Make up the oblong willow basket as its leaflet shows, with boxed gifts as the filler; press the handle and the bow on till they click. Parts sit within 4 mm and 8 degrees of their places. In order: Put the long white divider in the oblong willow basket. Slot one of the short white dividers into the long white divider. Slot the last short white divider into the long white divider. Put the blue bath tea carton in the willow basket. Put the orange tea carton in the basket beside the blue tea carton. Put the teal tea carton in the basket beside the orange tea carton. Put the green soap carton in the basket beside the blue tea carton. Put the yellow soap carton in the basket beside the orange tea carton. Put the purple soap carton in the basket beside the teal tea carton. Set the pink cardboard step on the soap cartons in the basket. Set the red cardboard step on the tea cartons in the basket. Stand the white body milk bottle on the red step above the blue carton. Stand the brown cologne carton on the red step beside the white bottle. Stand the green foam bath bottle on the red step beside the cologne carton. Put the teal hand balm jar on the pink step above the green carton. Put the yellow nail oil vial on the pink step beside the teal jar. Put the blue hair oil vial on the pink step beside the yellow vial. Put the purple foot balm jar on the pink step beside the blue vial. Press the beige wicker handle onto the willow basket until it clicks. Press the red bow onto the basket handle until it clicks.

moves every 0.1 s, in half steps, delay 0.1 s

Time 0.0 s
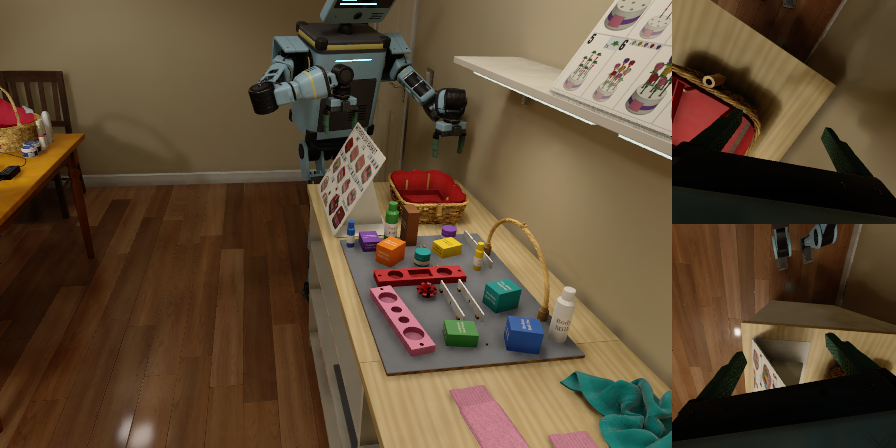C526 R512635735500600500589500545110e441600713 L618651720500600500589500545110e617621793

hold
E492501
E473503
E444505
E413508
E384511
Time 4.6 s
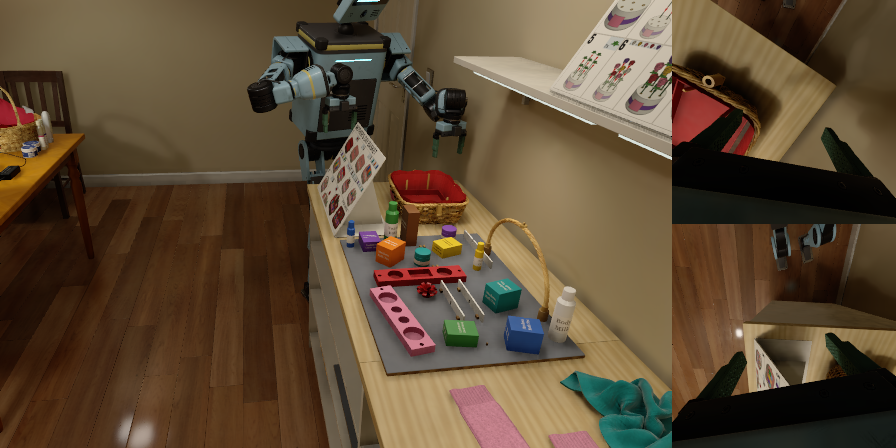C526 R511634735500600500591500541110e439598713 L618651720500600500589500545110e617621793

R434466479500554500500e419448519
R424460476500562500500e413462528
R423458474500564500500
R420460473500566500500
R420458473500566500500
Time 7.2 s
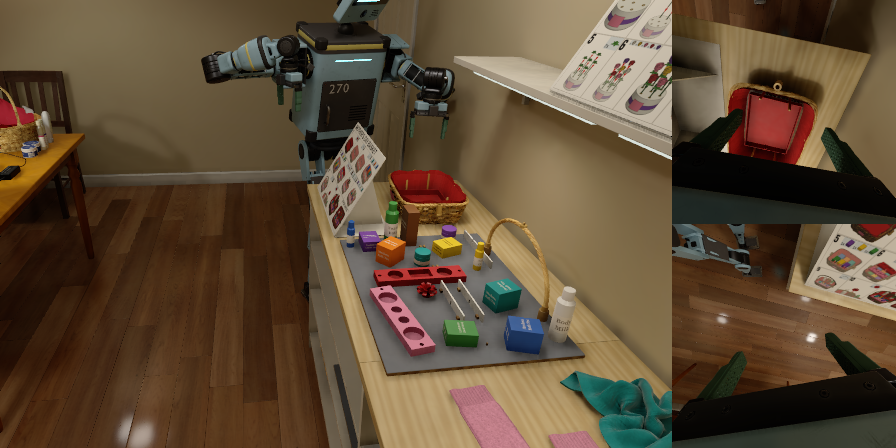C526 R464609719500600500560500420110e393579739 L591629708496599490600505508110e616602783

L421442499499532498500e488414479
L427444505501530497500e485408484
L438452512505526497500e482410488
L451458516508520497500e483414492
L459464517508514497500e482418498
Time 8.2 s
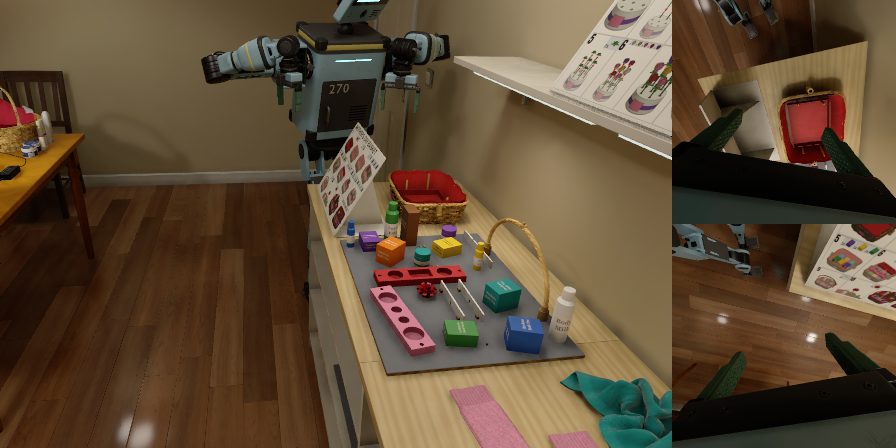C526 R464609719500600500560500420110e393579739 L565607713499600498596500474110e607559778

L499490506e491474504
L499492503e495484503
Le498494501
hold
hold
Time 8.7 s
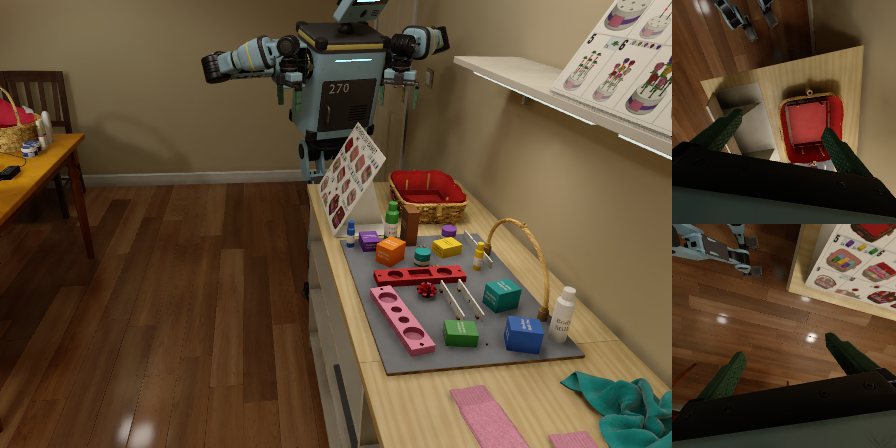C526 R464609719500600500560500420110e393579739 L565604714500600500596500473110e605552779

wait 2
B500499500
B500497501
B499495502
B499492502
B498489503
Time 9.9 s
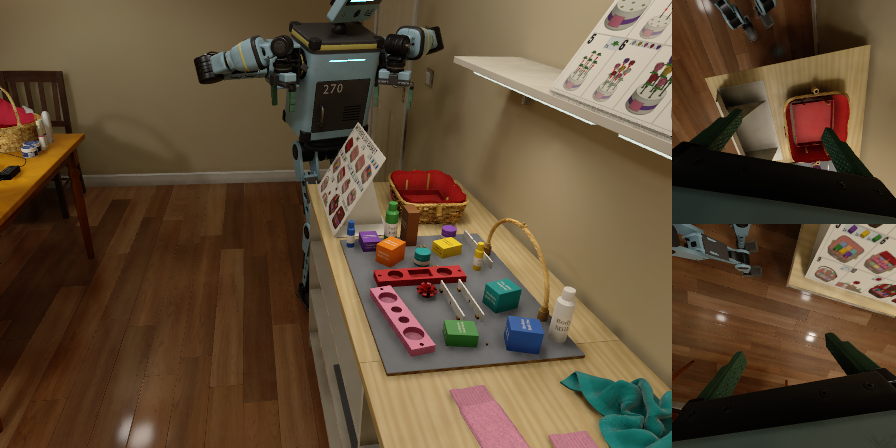C526 R458609715500600500561500421110e387579734 L559604712500600500597500475110e598553778

L498500501 B497476507
B497474508
B496472508
B496471508
B496469509
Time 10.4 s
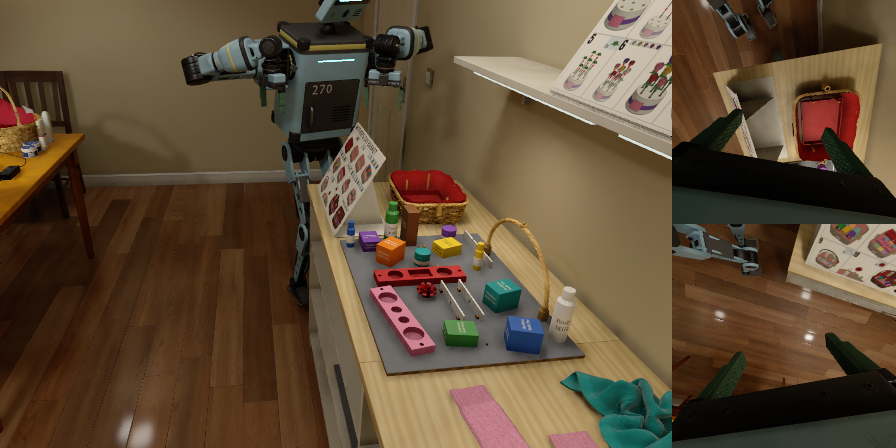C526 R448609709500600500563500422110e376579726 L549604709500600500598500478110e587553776

B496467510
B496466510
B496465511
B495464511
B495463511
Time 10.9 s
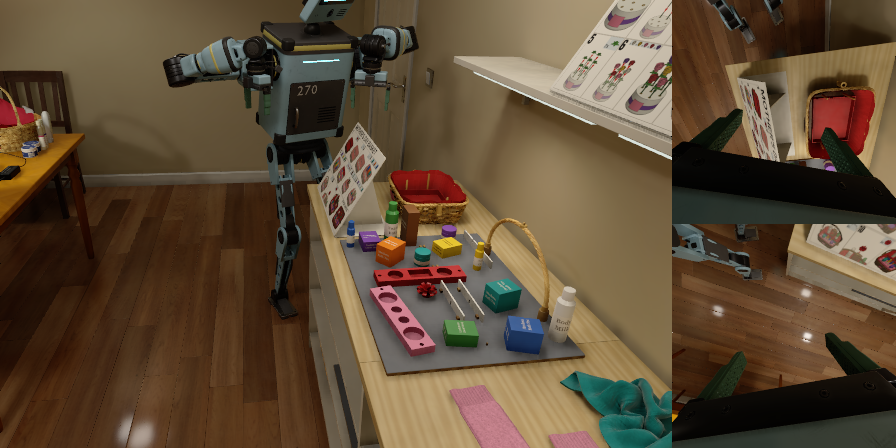C526 R436609701500600500566500425110e363579715 L536604704500600500598500482110e571553773

B495461511
B495461512
B495460512
B495460512
B495460512
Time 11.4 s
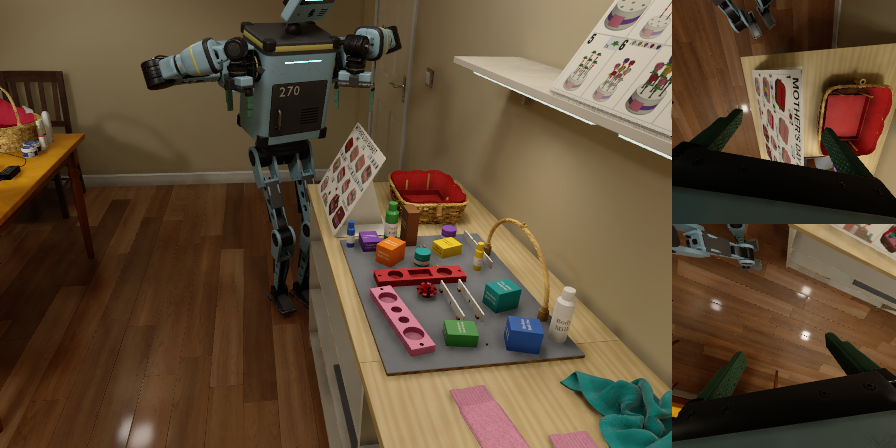C526 R423609692500600500569500428110e348579702 L523604699500600500599500485110e554553768

B495460512
B494459512
B494460512
B495460512
B495460512
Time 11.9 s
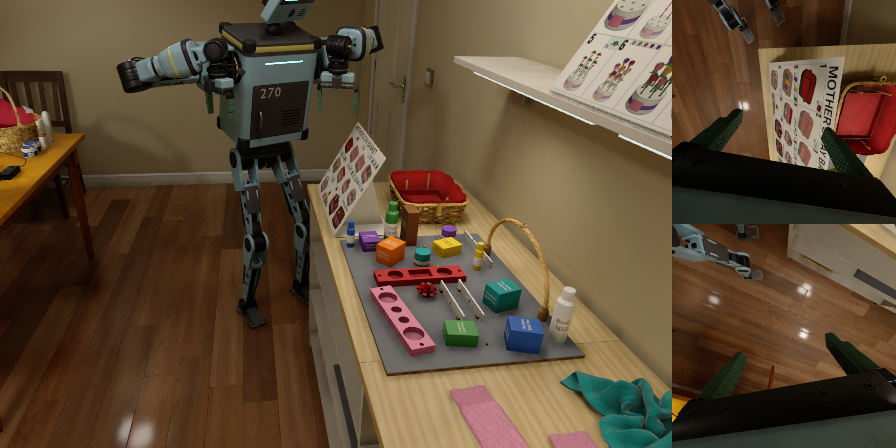C526 R407609679500600500572500431110e333579687 L507604691500600500600500490110e536553763

B495461511
B495462511
B496464511
B496465511
B495466510
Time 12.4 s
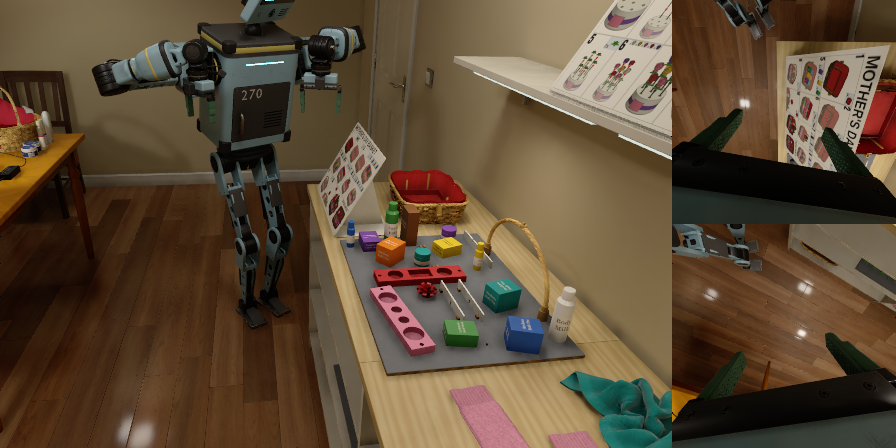C526 R393609667500600500575500434110e320579672 L493604684500600500600500495110e518553756

B495466510
B496467509
B496469509
B496472508
B497474508
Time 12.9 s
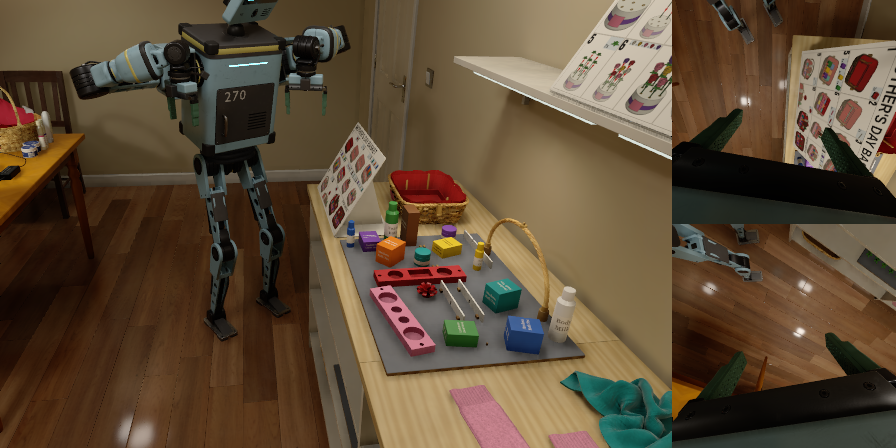C526 R382609657500600500578500437110e309579659 L481604677500600500600500498110e504552751

B497476507
B497477507
B497479506
B498482506
B498484505
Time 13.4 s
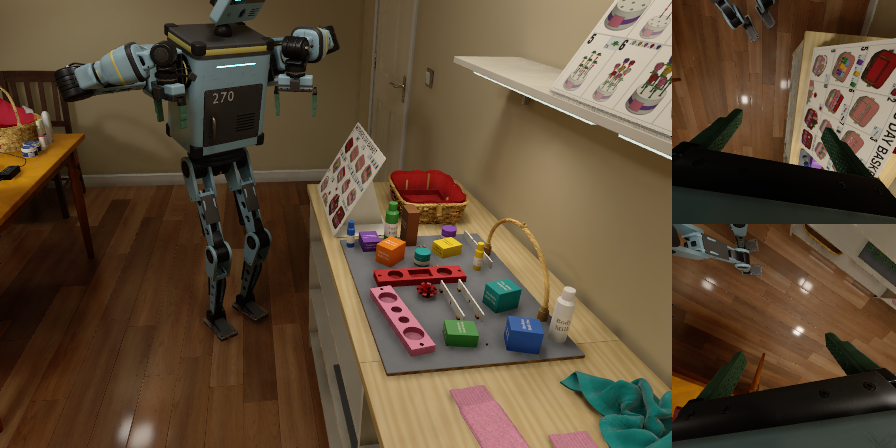C526 R374609649500600500579500439110e301579649 L473604672500600500600500501110e494553746

B498486504
B498489503
B499491503
B499493502
hold
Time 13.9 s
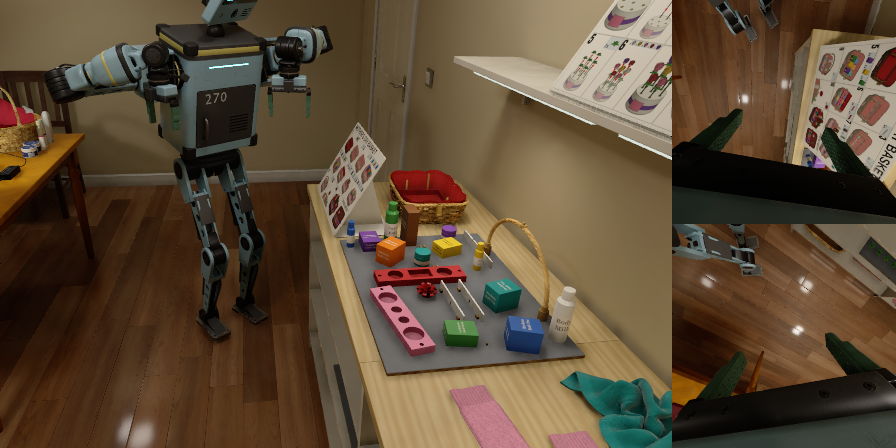C526 R370609645500600500580500440110e297579644 L468604669500600500600500502110e488553744

B500499500
B503498500
B507495500
B513492500
B518489500
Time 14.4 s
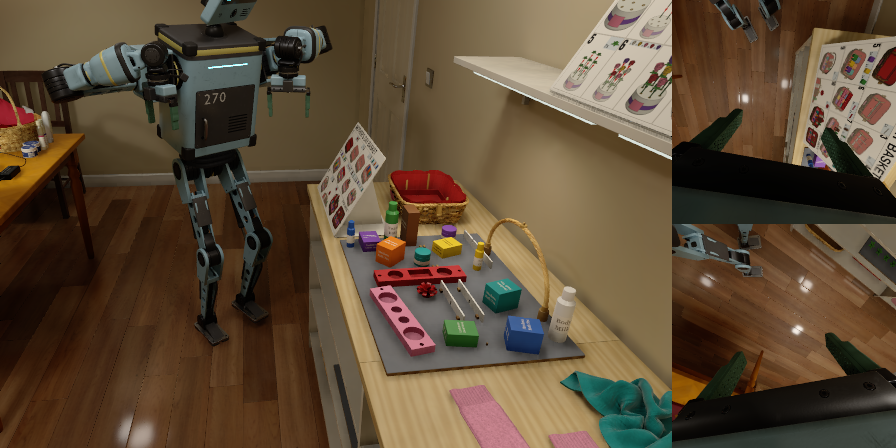C526 R370609644500600500580500440110e296579642 L468604668500600499600500503110e488552742

B523486500
B528483500
B533481501
B537478501
B542475500
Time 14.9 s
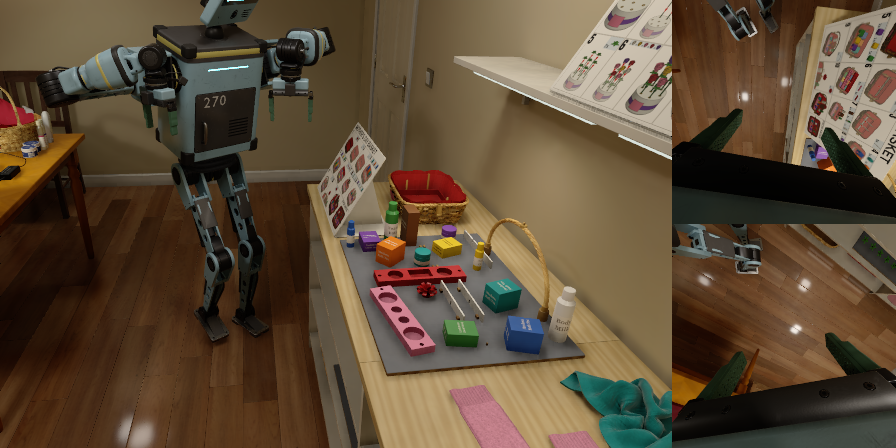C526 R373609628500600500580500441110e300579627 L471604653500600499600500503110e491552727

B545473500
B548471500
B552469500
B555467500
B557466500
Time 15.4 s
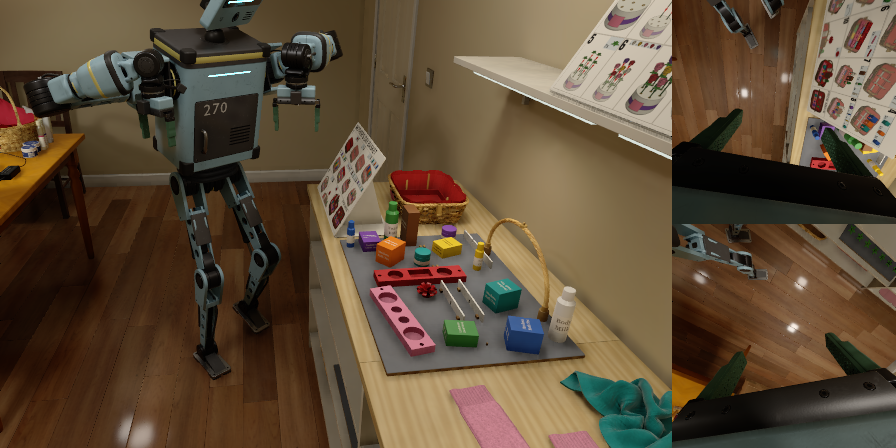C526 R380609600500600500580500441110e306579598 L478604624500600499600500503110e498552698

B560465500
B561464500
B562463500
B562463500
B563462501
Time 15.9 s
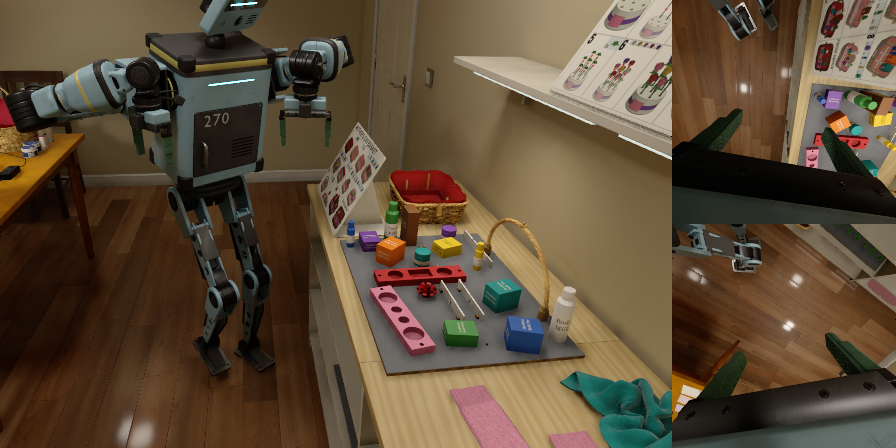C526 R389609562500600500580500441110e315579561 L486604587500600500600500503110e506553661

B563462501
B563463500
B562464500
B560465500
B558465500
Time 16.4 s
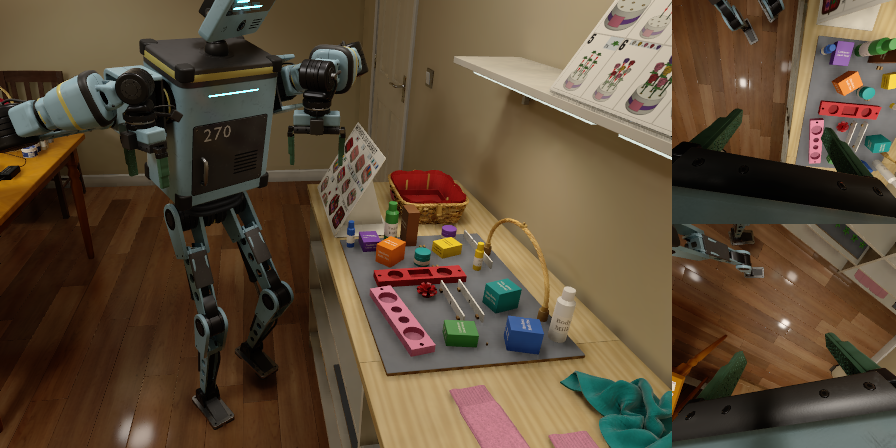C526 R398609523500600500581500441110e324579522 L495604548500600500600500503110e515552623

B555467500
B552469500
B549470500
B546472500
B543475500
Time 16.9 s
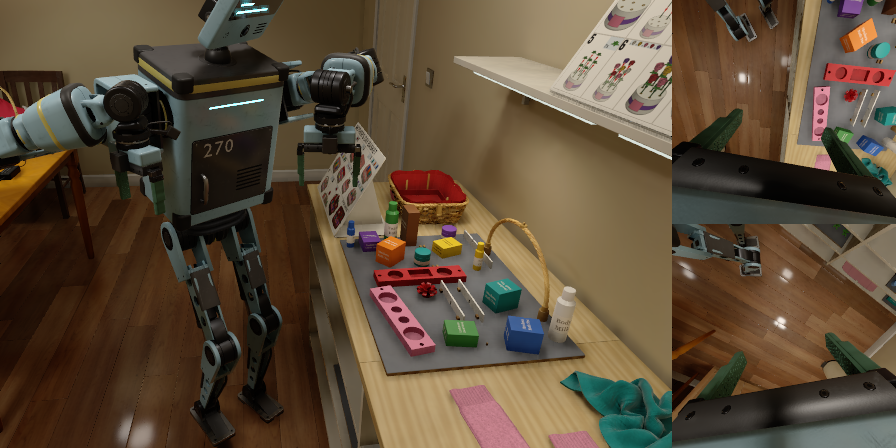C526 R405609490500600500581500441110e332579488 L503604514500600500600500503110e523553589

B539477500
B534480501
B529483501
B524486500
B519488500
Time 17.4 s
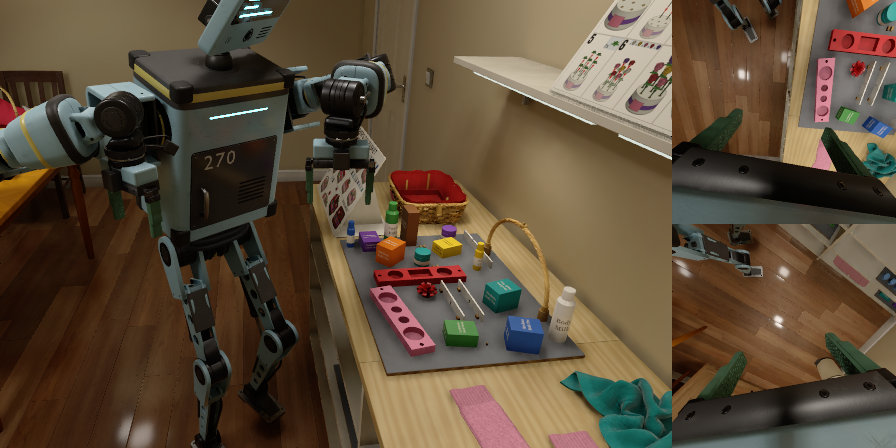C526 R411610468500600500581500441110e337579466 L508605493500600500600500503110e528553566

B515491500
B509495500
B504498500
hold
L499498504500500500500
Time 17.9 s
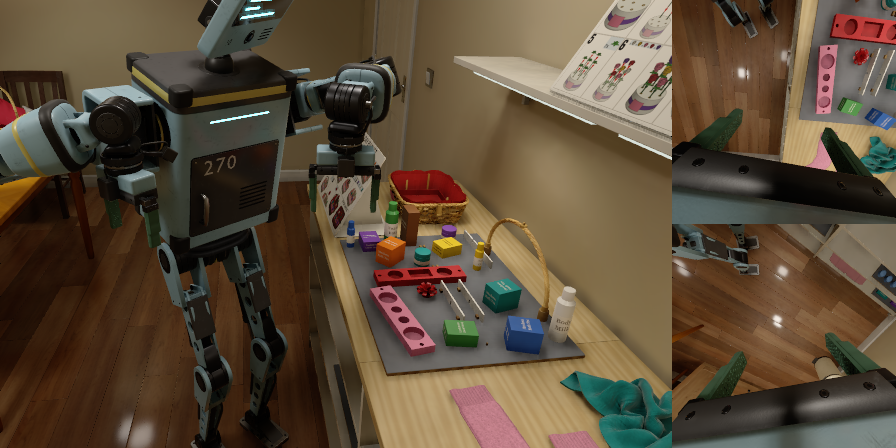C526 R413610459500600500581500441110e339579458 L511605484500600500600500503110e530553559

hold
hold
hold
hold
hold
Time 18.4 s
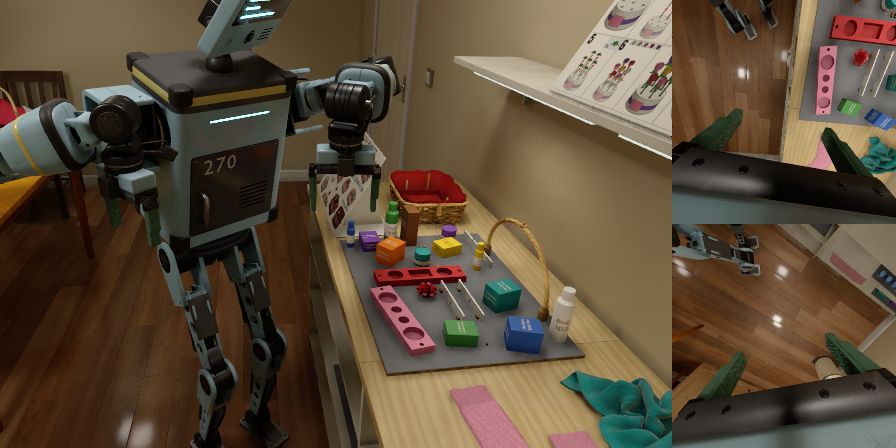C526 R413609459500600500581500441110e339579458 L510604484500600500600500503110e530553559

L515508516
L535516536500498500460
L559526560500498500460
L573532579500498500460e565508579
L579538587500498500460e564510590
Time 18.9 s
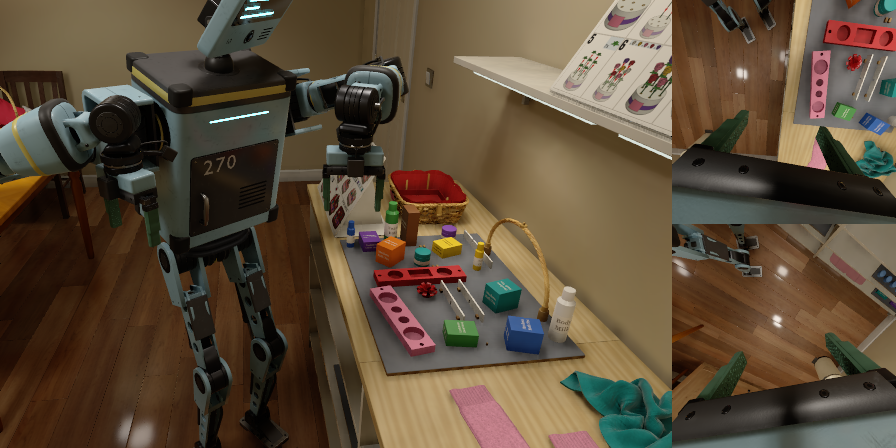C526 R413609459500600500581500441110e339579458 L515607489500600500600500504094e537554566

L582536589500496500460e558516593
L582538589501496502472e552522593
L581538587e544524594
L581538587502498499500e534524590
L581538587e527522592
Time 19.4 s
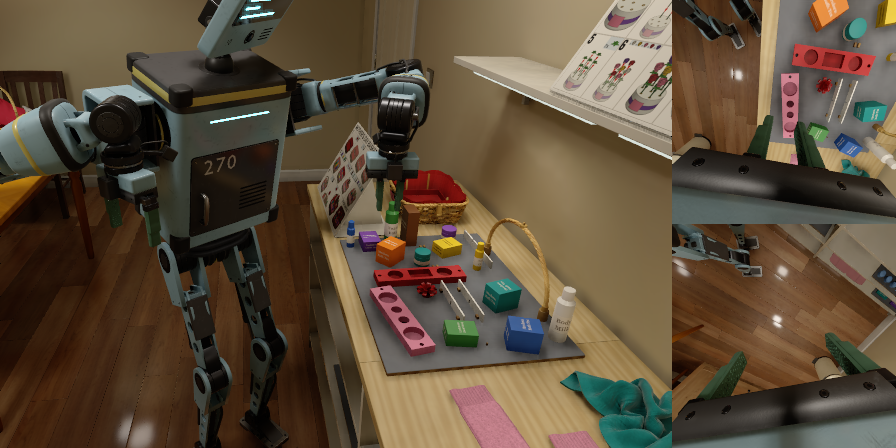C526 R413609459500600500581500441110e339579458 L539618515500600499600500506030e552559591

L581538587500496500500
L582538589
L581538587
L581538587502498499500e504524578
L581538587502496499500e498520573
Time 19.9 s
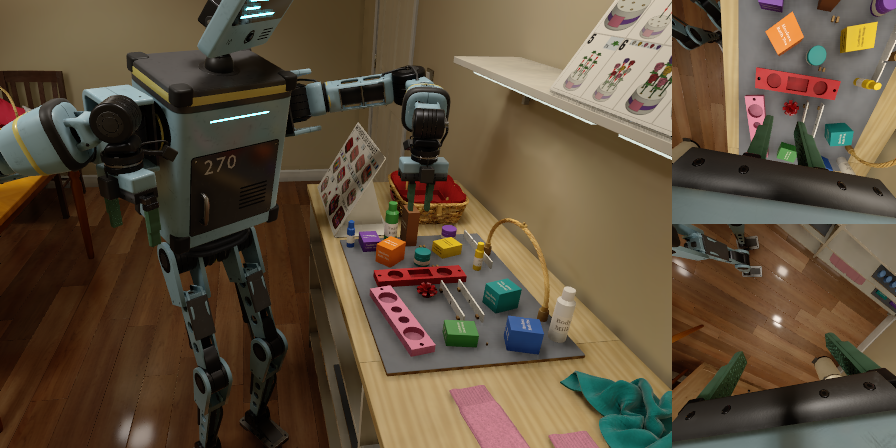C526 R413609459500600500581500441110e339579458 L559627537500600499600500509030e558567616

L581536587500496500500e495524570
L581536587e493524562
L582540589500496500500e491524557
L583538586e491522548
L584538588e491520540
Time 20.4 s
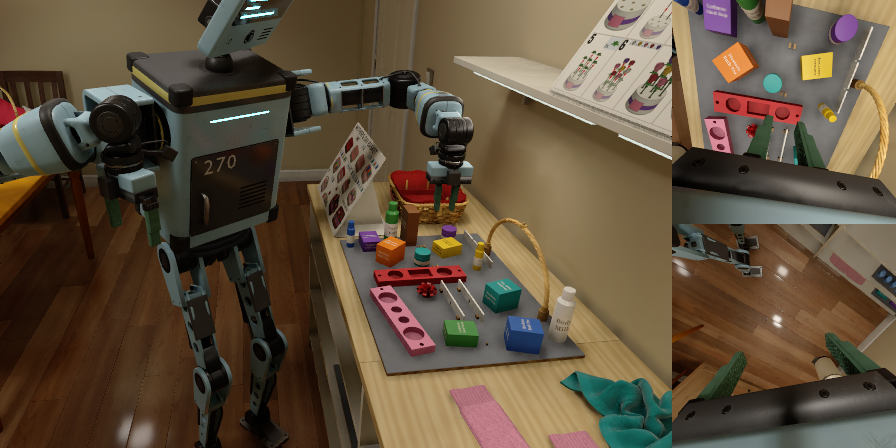C526 R413609459500600500581500441110e339579458 L583639563499600499599501512030e556573634

L582538589502498499500e492518531
L579538585499496498500e496518522
L573556581e498524513
L569566572499496498500e503526497
L560584562e506528484
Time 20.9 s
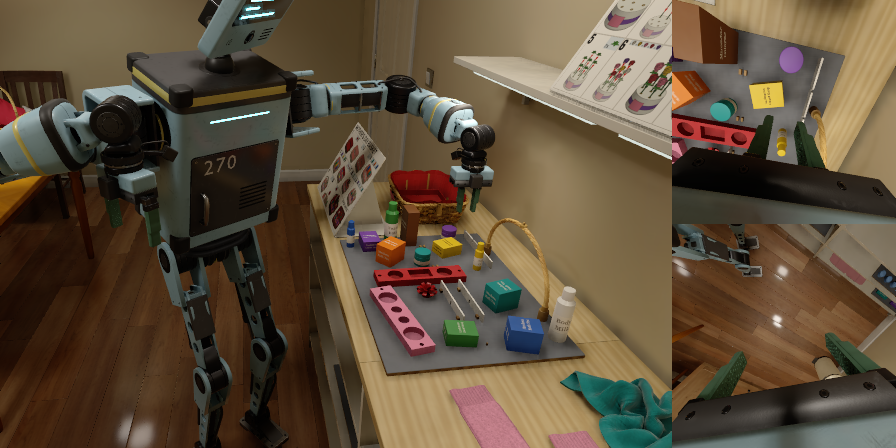C526 R413609459500600500581500441110e339579458 L605650587499600499599501514030e554578642

L547594549e509534472
L529584529
L512564511
L502534501
hold
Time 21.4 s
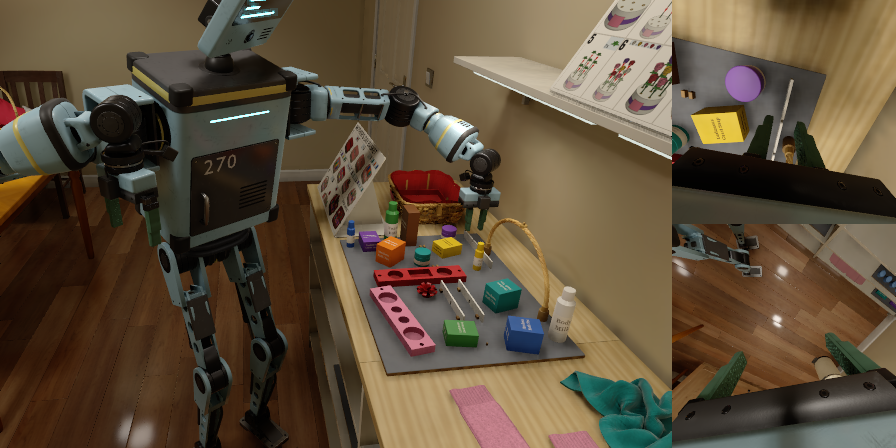C526 R413609459500600500581500441110e339579458 L616672598500600500599500515030e556587636

hold
L499500498
hold
hold
L499510498500498500500
L498518499
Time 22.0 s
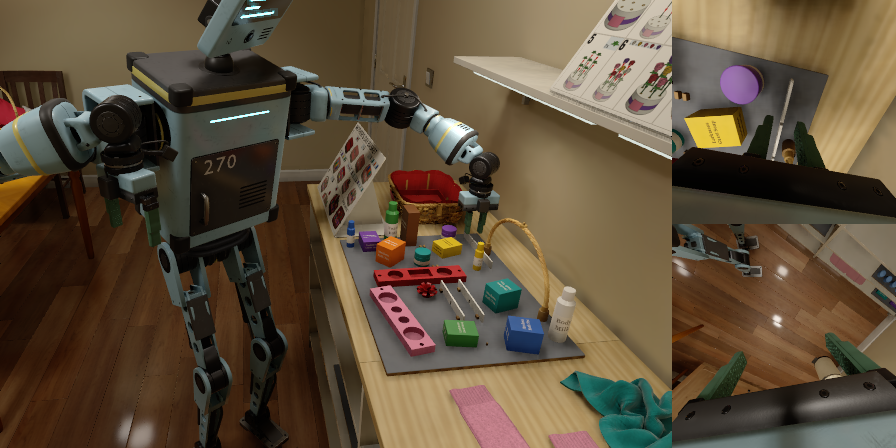C526 R413609459500600500581500441110e339579458 L616673598500600500599500515030e556587636

L498524499
L500526500500500500484
L500530500
L500532500
L500520500
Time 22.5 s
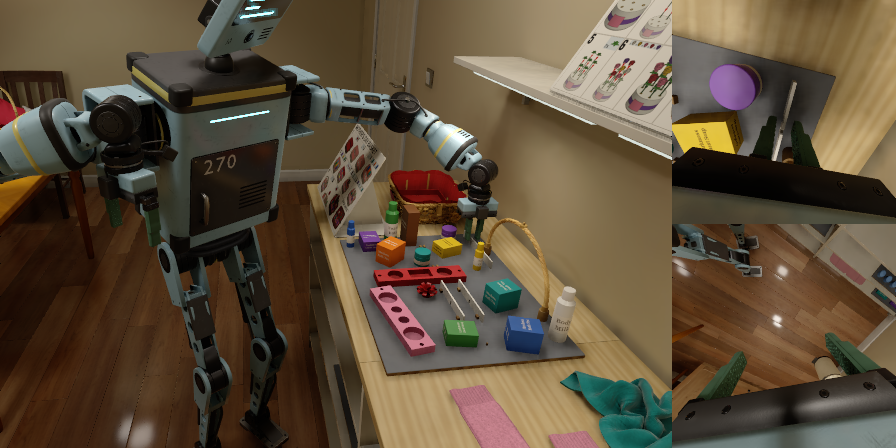C526 R413609459500600500581500441110e339579458 L615679598500600500599500516015e556590634

L500506500
hold
L500500500500500500486
hold
hold
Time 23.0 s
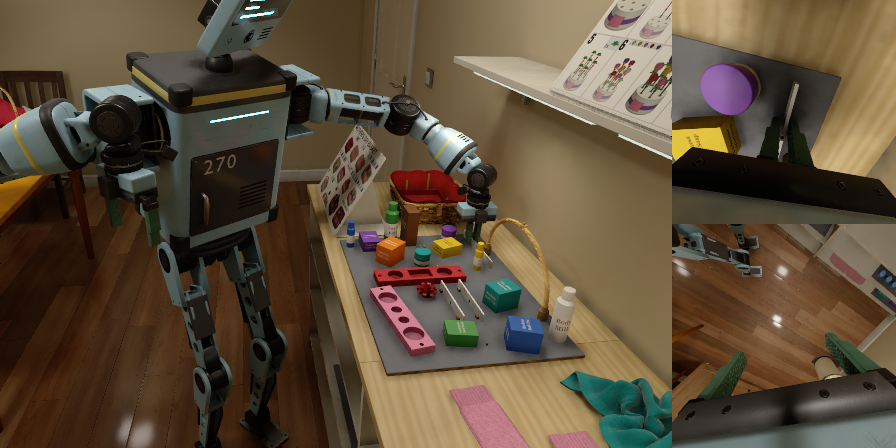C526 R413609459500600500581500441110e339579458 L615682598500600500599500516005e556592633

hold
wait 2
L501482502
L499462504
L500440515500502500500
L500428529500508500500e491462542
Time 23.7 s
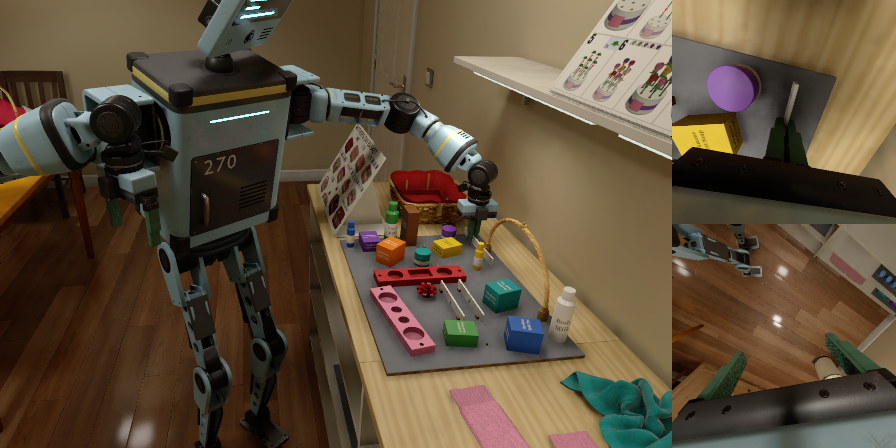C526 R413609459500600500581500441110e339579458 L615678598500600500599500516003e556590635

L500420550500512500500
L501422566501514502500
L501430575501516502500
L501442575500518500500
L499466563500516500500
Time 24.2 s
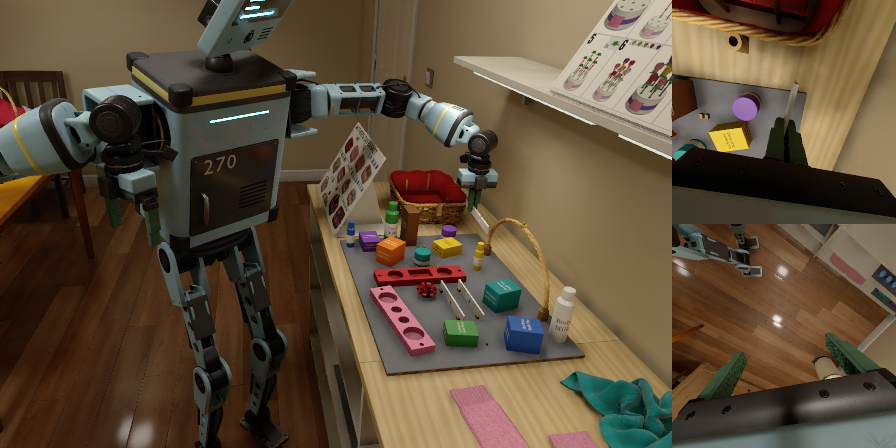C526 R413609459500600500581500441110e339579458 L615660610500600499600500507003e552582650

L501484546502510499500
L502496522502504501500
hold
L500500500500500500500
hold
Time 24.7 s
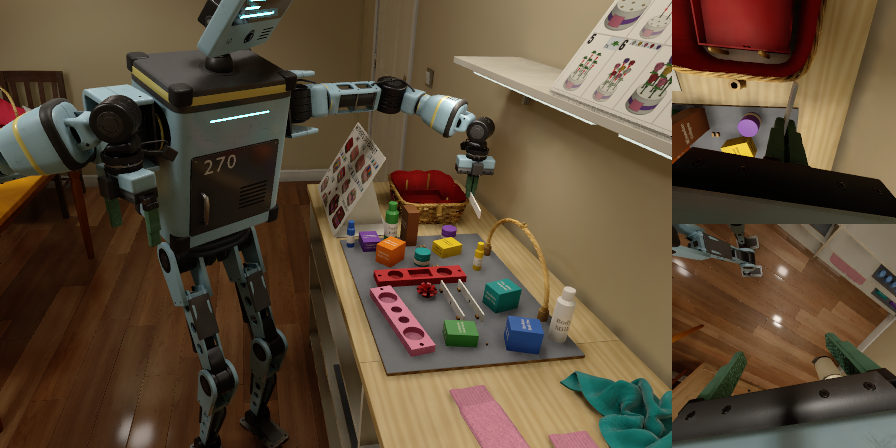C526 R413609459500600500581500441110e339579458 L616653622500600500600500497003e549581655

hold
B500500501
B504497509
B512492525
B521486542
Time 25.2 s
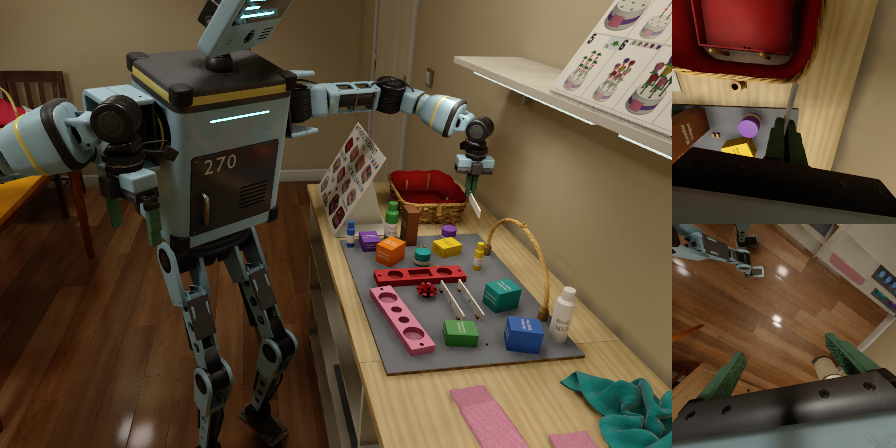C526 R414609459500600500581500442110e340579456 L615653624500600500600500498003e548581656

B528482555
B532480563
B533480566
B531481562
B526484553
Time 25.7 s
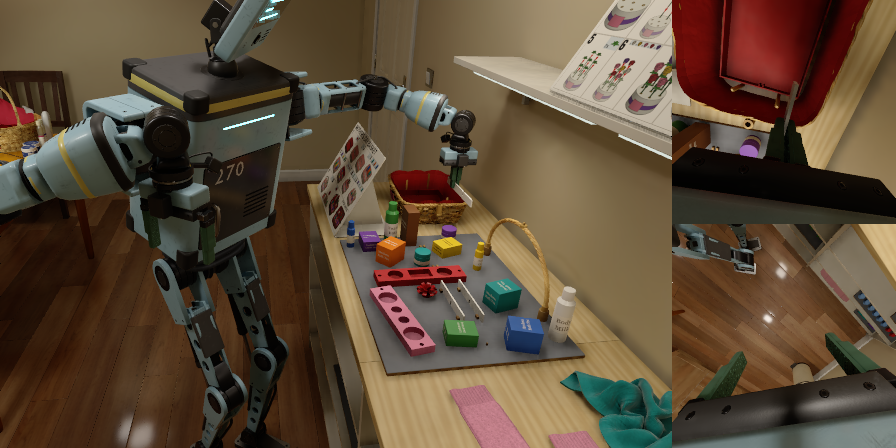C526 R442609441500600500591500459110e371579425 L605653644500600500598500518003e533581663

B519487541
B511492524
hold
hold
hold
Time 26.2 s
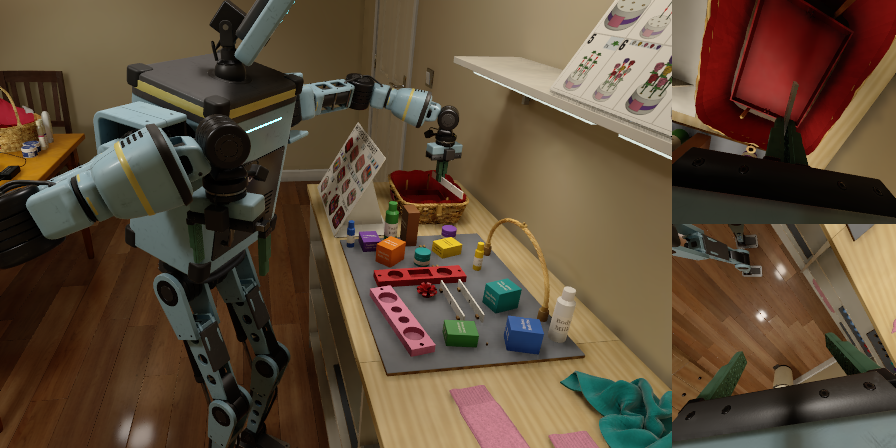C526 R462610434499600500596501471110e393579408 L598653656500600500595500531003e523581665

hold
hold
hold
hold
hold
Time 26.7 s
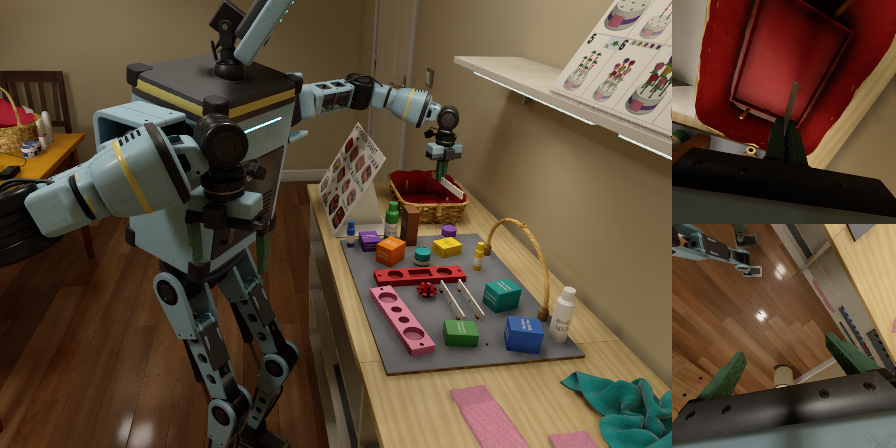C526 R461609434500600500596500471110e392579408 L598653656500600500595500531003e523581665

L511500515500502500500
L520500531500506500500
L523502549500510500500
L518504565500514500500
L494504570500514500500
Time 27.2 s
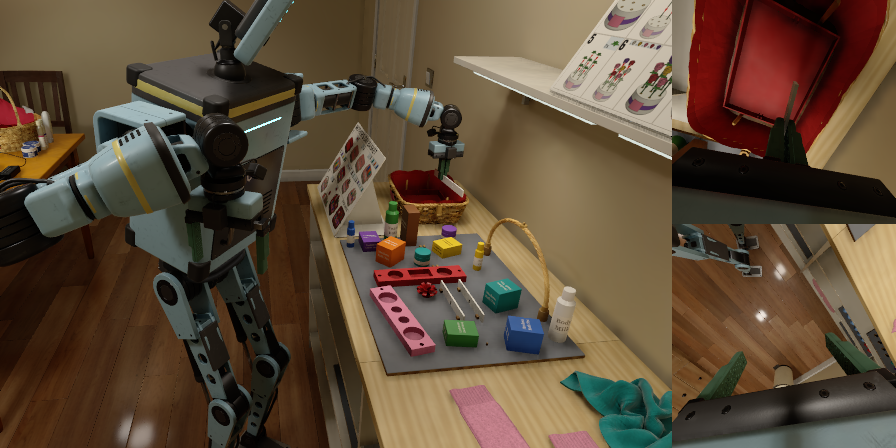C526 R461609434500600500596500471110e392579408 L601653662500600500596500527003e526582662

L466506566500514498500
L451518555500512498500
L452536537500510500500
L460562526500508500500
L471578518500506500500
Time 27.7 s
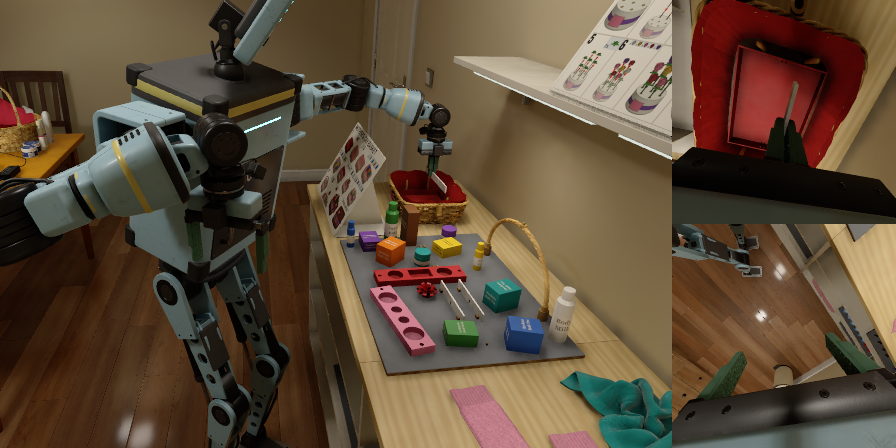C526 R461609435500600500596500471110e392579408 L593658678500600500599500515003e519583668

L481570511
L490548505500502500500
L494524504
L498508500
hold
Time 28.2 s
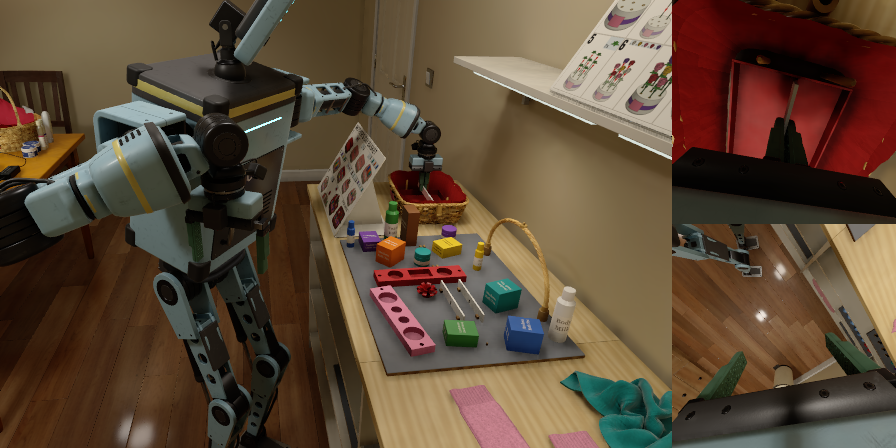C526 R461609434500600500596500471110e392579408 L588673681500600500599500512003e519586668

hold
hold
L504508504
L506516506502502500500
L504520502
L500520502
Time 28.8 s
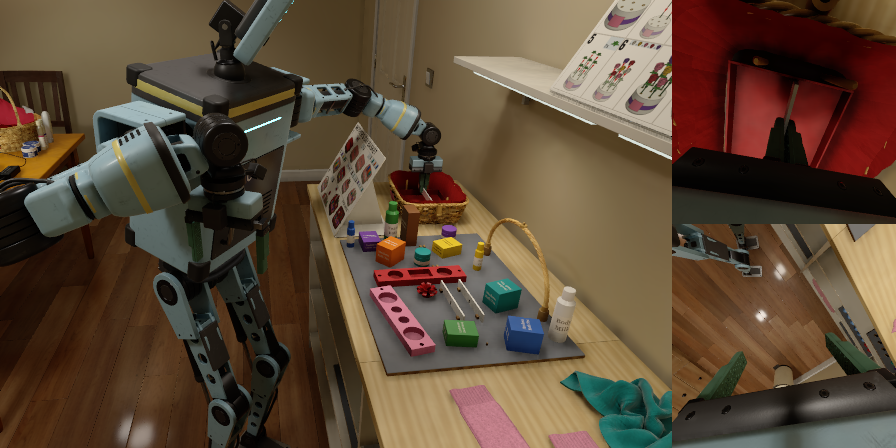C526 R461609434500600500596500471110e392579408 L589674681500600500599500511003e521587667

L500514500
L498508500
L496504500
L494504500
L494506500
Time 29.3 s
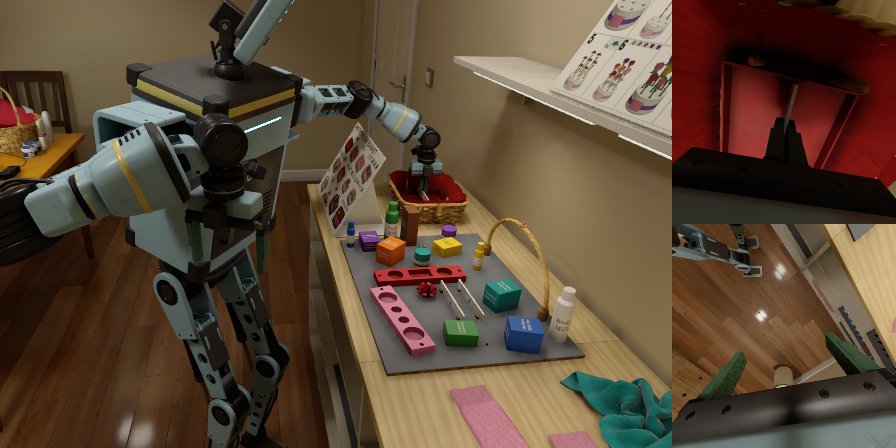C526 R461609434500600500596500471110e392579408 L589677681500600500599500511003e521588666

L494508500
L494512500
L498518500502500502500
L500520500
L502520502e515504487
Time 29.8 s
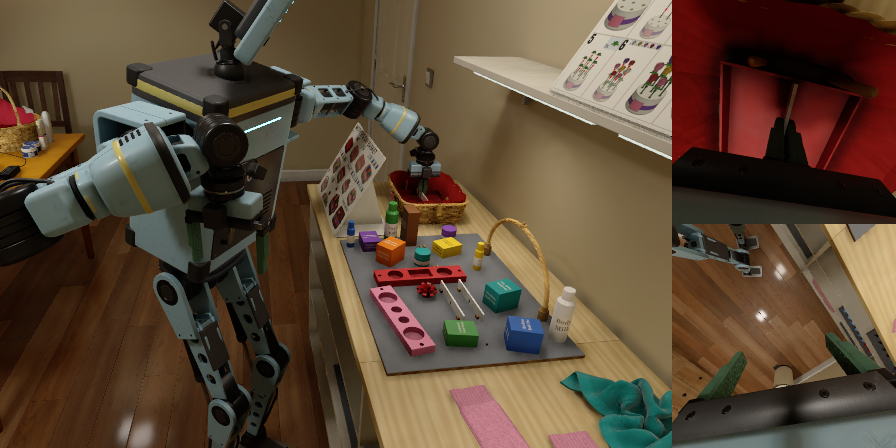C526 R461609434500600500596500471110e392579408 L588679681501600499599499512003e521589666

Le513498489
hold
hold
hold
hold
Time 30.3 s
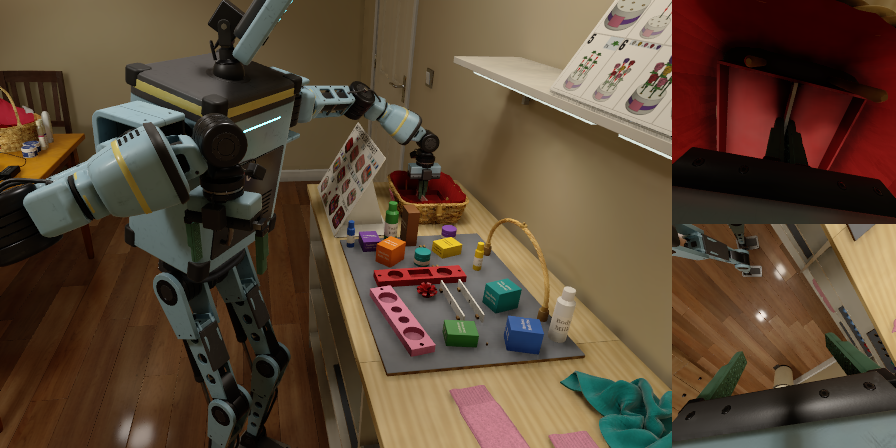C526 R461609434500600500596500471110e392579408 L588680681500600499599500512003e523589665

hold
L502494502
L502476502
L502462500
L502460500
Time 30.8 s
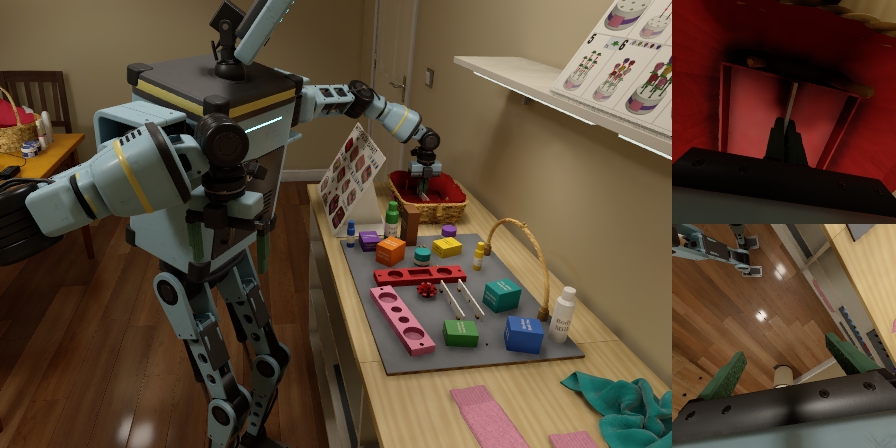C526 R461609435500600500596500471110e392579408 L588677681500600500599500512003e522588666

L500474500
L500492500
hold
hold
hold
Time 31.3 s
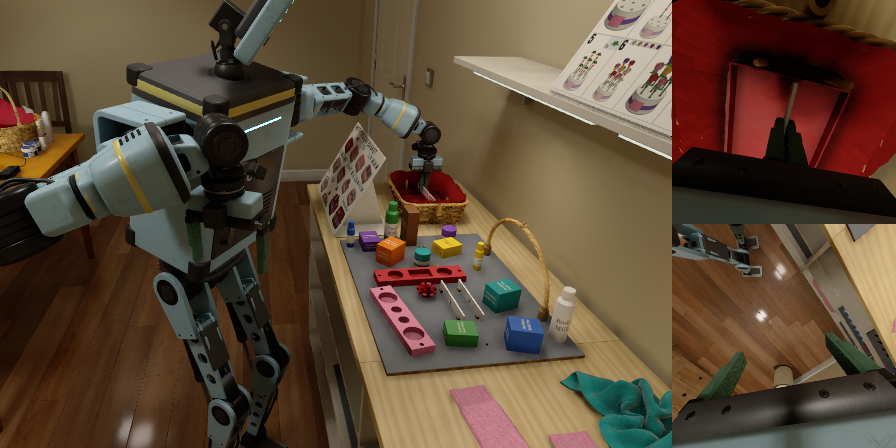C526 R461609434500600500596500471110e392579408 L589673681500600500599500511003e520586668

L498504500510500503500
L496508502520500503500
L498506500516500501500
hold
hold
